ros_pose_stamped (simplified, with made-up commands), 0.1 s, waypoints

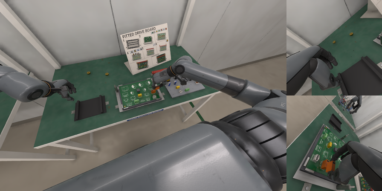R 465 -262 75, 18 -2 -98, 28 96 3, 12, tips 16 27 123, 25 65 125, 6 45 63, -14 43 56. L 527 229 150, 1 0 -100, -100 6 -1, 35, tips 17 -21 124, 26 -72 125, 6 -72 125, -13 -40 66. Base. Head -21 56. Camera 116 -26 578, 52 -20 -83, -36 -93 0
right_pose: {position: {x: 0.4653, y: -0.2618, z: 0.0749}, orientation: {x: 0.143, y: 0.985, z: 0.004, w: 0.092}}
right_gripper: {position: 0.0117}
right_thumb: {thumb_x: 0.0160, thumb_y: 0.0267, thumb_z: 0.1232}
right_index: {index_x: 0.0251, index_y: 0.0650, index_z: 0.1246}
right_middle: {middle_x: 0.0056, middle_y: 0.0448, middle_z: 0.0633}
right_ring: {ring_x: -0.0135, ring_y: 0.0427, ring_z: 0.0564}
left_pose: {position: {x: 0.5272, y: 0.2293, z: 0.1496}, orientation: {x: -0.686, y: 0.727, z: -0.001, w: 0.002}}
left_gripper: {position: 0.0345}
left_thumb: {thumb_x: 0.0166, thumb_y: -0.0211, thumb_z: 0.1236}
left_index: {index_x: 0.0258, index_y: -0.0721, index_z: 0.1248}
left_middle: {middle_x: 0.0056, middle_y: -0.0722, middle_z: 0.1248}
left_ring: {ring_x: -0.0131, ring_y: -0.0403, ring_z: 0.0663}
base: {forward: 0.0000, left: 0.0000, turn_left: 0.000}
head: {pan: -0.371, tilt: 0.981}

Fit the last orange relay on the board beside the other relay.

right_pose: {position: {x: 0.4698, y: -0.2150, z: 0.0708}, orientation: {x: 0.138, y: 0.986, z: 0.005, w: 0.091}}
right_gripper: {position: 0.0000}
right_thumb: {thumb_x: 0.0212, thumb_y: 0.0485, thumb_z: 0.1168}
right_index: {index_x: 0.0232, index_y: 0.0434, index_z: 0.1166}
right_middle: {middle_x: 0.0056, middle_y: 0.0448, middle_z: 0.0632}
right_ring: {ring_x: -0.0134, ring_y: 0.0427, ring_z: 0.0563}
left_pose: {position: {x: 0.5272, y: 0.2294, z: 0.1495}, orientation: {x: -0.686, y: 0.728, z: -0.002, w: 0.002}}
left_thumb: {thumb_x: 0.0167, thumb_y: -0.0217, thumb_z: 0.1236}
left_index: {index_x: 0.0262, index_y: -0.0716, index_z: 0.1248}
left_middle: {middle_x: 0.0056, middle_y: -0.0714, middle_z: 0.1247}
left_ring: {ring_x: -0.0133, ring_y: -0.0403, ring_z: 0.0654}
base: {forward: -0.0001, left: 0.0000, turn_left: 0.000}
head: {pan: -0.370, tilt: 0.981}
